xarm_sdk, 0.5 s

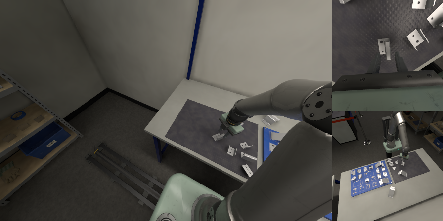R 434 42 79, 0 0 -100, -66 -75 0, 34. Base. Camera 0 187 660, 56 30 -77, 47 -88 0
arm.set_servo_cartesian([434.2, 42.0, 79.1, -179.8, 0.1, -41.3])
arm.set_gripper_position(264)
base.move(0.0, 0.0, 0.0)

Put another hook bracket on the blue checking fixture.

arm.set_servo_cartesian([433.9, 41.4, 56.2, -179.7, 0.1, -41.3])
